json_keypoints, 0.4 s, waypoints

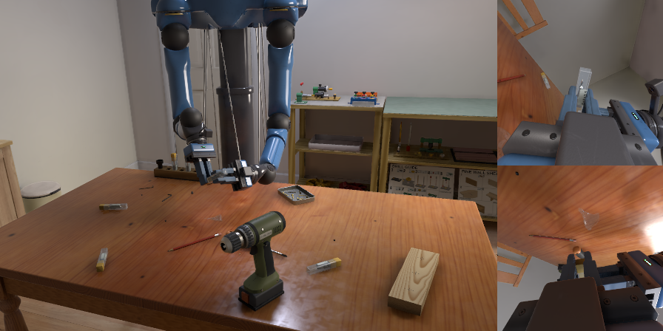R 588 -28 884, 51 27 -82, -71 67 -22, 16. L 610 11 906, 72 -66 23, -51 -27 82, 16. Base. Camera 1843 217 1367, -94 -8 -32, -7 100 -3
{"right": {"points": [526.5, -61.0, 982.2, 600.4, -40.4, 888.1, 574.7, -16.4, 880.1]}, "left": {"points": [524.3, 89.8, 878.3, 601.0, 5.9, 920.6, 619.2, 15.4, 891.4]}, "base": [0.0, 0.0, 0.000]}

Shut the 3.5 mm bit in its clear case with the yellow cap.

{"right": {"points": [529.9, -55.2, 990.4, 601.5, -25.4, 898.3, 587.3, -12.1, 893.7]}, "left": {"points": [519.4, 85.5, 871.5, 597.1, -0.9, 903.0, 606.7, 3.9, 886.1]}}
